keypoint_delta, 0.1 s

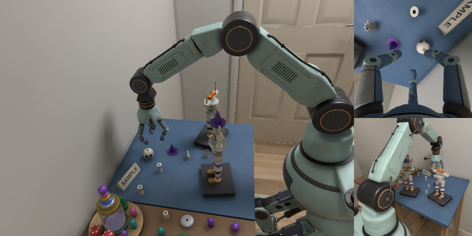R -150 646 774, 0 100 1, -96 0 26, 55, tips 0 -36 147, 31 18 147, -31 18 147. Base. Camera 1549, -5 59 81, 100 8 0

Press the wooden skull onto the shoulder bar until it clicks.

R476522494494499494506500501t500500500i500500500m500500500
